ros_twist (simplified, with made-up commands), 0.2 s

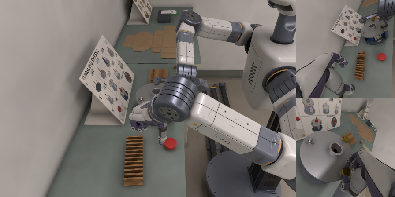R 454 60 117, 0 0 -100, 25 -97 0, 11, tips 12 28 107, 19 64 108, 7 44 64, -10 41 57, -21 41 52. L 511 419 284, -1 0 -100, -70 71 0, 63, tips 15 -8 124, 23 -86 126, 6 -85 126, -10 -41 66, -22 -39 59. Base. Camera 455 856 771, 11 -77 -63, -99 -10 -5

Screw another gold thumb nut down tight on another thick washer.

right_twist: {linear: {x: -0.001, y: 0.002, z: 0.000}, angular: {x: 0.03, y: 0.03, z: -0.62}}
right_gripper: {position: 0.000}
right_thumb: {thumb_x: 0.000, thumb_y: 0.000, thumb_z: 0.000}
right_index: {index_x: 0.000, index_y: 0.000, index_z: 0.000}
right_middle: {middle_x: 0.000, middle_y: 0.000, middle_z: 0.000}
right_ring: {ring_x: 0.000, ring_y: 0.000, ring_z: 0.000}
right_little: {little_x: 0.000, little_y: 0.000, little_z: 0.000}
left_twist: {linear: {x: 0.000, y: 0.000, z: 0.000}, angular: {x: 0.00, y: 0.00, z: 0.00}}
left_gripper: {position: 0.063}
left_thumb: {thumb_x: 0.000, thumb_y: 0.000, thumb_z: 0.000}
left_index: {index_x: 0.000, index_y: 0.000, index_z: 0.000}
left_middle: {middle_x: 0.000, middle_y: 0.000, middle_z: 0.000}
left_ring: {ring_x: 0.000, ring_y: 0.000, ring_z: 0.000}
left_little: {little_x: 0.000, little_y: 0.000, little_z: 0.000}
cmd_vel: {linear: {x: 0.000, y: 0.000}, angular: {z: 0.00}}
